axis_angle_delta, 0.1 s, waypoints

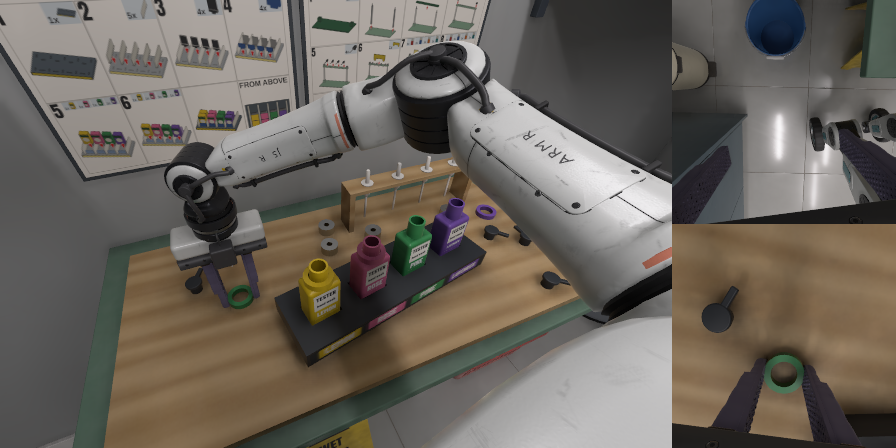R 521 -74 33, -1 0 -100, -18 -98 0, 43. L 250 360 98, 0 0 -100, 0 -100 0, 128. Base. Head -32 42. Camera 141 -44 507, 63 -40 -67, -53 -85 0

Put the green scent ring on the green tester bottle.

right position: -0.4 -1.2 4.4; rotation: 0.25 -0.96 -0.09 0.5; gripper: 3.0
left position: 0.0 0.0 0.0
base: 0.0 0.0 0.0
head: 0.2 -0.2
